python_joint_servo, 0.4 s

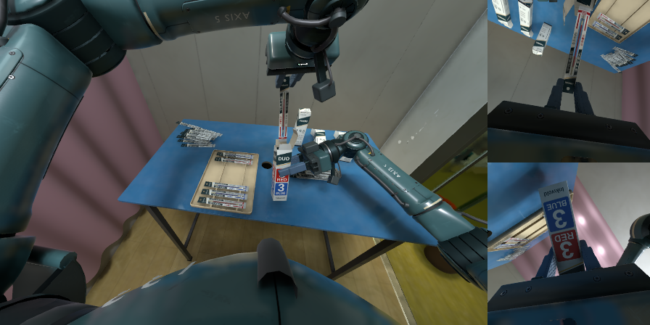R joints 49 35 -48 84 -56 77 128, 454 -51 123, -28 91 -32, -92 -15 37, 42. L joints 116 7 -87 90 -110 95 -88, 521 -28 344, 71 9 -69, -18 98 -5, 22. Torso joints 339. Base. Camera 110 12 471, 71 10 -70, 14 -99 0
right.servo_j([0.852, 0.607, -0.845, 1.473, -0.981, 1.343, 2.232])
right.gripper.move(0.042)
left.servo_j([2.026, 0.123, -1.526, 1.573, -1.924, 1.666, -1.536])
left.gripper.move(0.022)
torso.move(0.339)
base.move(0.000, 0.000, 0.000)

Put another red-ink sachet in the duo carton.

right.gripper.move(0.041)
left.servo_j([1.962, 0.128, -1.574, 1.677, -1.965, 1.652, -1.424])
left.gripper.move(0.020)
